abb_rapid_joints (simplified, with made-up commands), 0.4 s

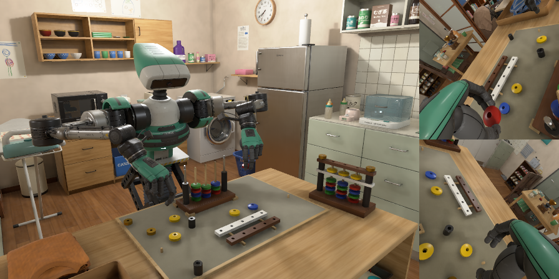R joints 110 71 -95 106 91 -56 5, 548 -259 147, 0 0 -100, 86 50 0, 46, tips 15 16 124, 23 77 125, 7 77 126, -10 41 66, -21 39 59. L joints 108 56 -91 114 79 -61 31, 523 116 161, 0 -1 -100, -86 52 0, 31, tips 15 -24 124, 24 -69 125, 6 -70 125, -10 -41 58, -22 -41 53. Torso joints 208. Base. Camera 1298 -607 557, -78 56 -27, 59 81 -2
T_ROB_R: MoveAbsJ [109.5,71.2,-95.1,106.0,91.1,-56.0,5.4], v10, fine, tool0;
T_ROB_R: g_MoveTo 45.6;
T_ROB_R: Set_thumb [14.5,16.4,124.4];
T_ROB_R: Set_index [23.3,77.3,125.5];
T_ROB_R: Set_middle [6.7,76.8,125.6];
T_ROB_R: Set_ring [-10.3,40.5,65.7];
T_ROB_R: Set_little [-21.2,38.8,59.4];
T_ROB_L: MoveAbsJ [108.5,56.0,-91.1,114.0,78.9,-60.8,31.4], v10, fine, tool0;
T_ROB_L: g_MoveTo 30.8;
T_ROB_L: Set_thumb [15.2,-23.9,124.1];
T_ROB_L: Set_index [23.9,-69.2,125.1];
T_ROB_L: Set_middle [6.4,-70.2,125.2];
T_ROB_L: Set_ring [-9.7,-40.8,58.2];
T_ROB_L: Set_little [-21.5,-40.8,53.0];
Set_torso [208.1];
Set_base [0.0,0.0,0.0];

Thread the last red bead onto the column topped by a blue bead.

T_ROB_R: MoveAbsJ [109.6,71.3,-95.1,106.0,91.1,-56.1,5.4], v10, fine, tool0;
T_ROB_R: g_MoveTo 45.8;
T_ROB_R: Set_thumb [14.5,16.1,124.4];
T_ROB_R: Set_index [23.3,77.2,125.5];
T_ROB_R: Set_middle [6.6,77.4,125.6];
T_ROB_R: Set_ring [-10.4,40.6,65.7];
T_ROB_R: Set_little [-21.6,38.7,59.5];
T_ROB_L: MoveAbsJ [114.9,50.9,-87.4,121.1,82.0,-68.4,41.8], v300, fine, tool0;
T_ROB_L: g_MoveTo 15.8;
T_ROB_L: Set_thumb [16.1,-37.9,120.8];
T_ROB_L: Set_index [23.0,-62.2,123.6];
T_ROB_L: Set_middle [6.3,-62.6,123.1];
T_ROB_L: Set_ring [-9.7,-41.8,56.2];
T_ROB_L: Set_little [-21.5,-41.8,51.0];
Set_base [0.1,0.0,0.0];
